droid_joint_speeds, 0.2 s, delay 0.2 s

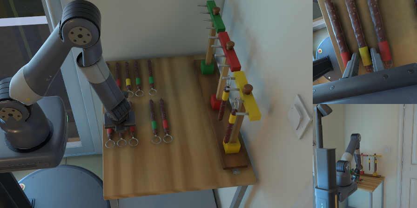R joints 2 47 116 51 26 40, 373 67 19, 0 34 -94, 100 0 0, 29. Torso joints 536. Base. Camera 412 -746 1078, 8 65 -75, 99 -11 1

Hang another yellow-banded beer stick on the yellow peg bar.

[0.00, 0.00, 0.00, 0.00, 0.00, 0.00, 0.86, 0.000, 0.000, 0.000, 0.00]
